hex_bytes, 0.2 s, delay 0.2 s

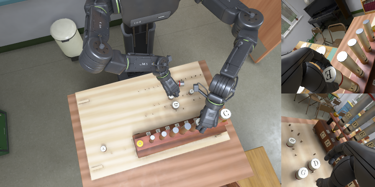R 144 989 363, 0 100 0, 71 0 -71, 40, tips 12 13 104, 20 65 105, 6 66 105, -8 34 55, -18 33 50. L 235 848 171, -2 100 -1, 24 1 97, 29, tips 13 -18 104, 19 -59 105, 5 -59 105, -9 -36 47, -18 -35 43. Base. Camera 1133, -1 94 33, 100 1 0

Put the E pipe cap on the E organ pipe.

8027FB7FE80080080080D8008008008008008008008008008008008008008008008038047FE800800800D4B800800800800800800800800800800800800800800800800800800
